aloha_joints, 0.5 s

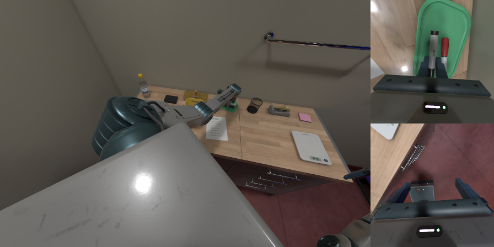R joints 48 0 68 0 -116 0, 725 -239 214, 0 0 -100, 0 -100 0, 110. L joints 47 17 35 0 -66 108, 771 506 36, 24 25 -94, 83 45 34, 16. Torso joints 915. Camera 97 64 748, 32 51 -80, 85 -53 0
[0.826, 0.302, 0.607, 0.004, -1.152, 1.890, 0.14, 0.836, -0.001, 1.190, -0.002, -2.022, 0.000, 1.00, 0.915]

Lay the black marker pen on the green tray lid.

[0.837, 0.297, 0.553, -0.010, -1.112, 1.908, 0.28, 0.836, -0.001, 1.189, -0.002, -2.021, 0.000, 1.00, 0.915]
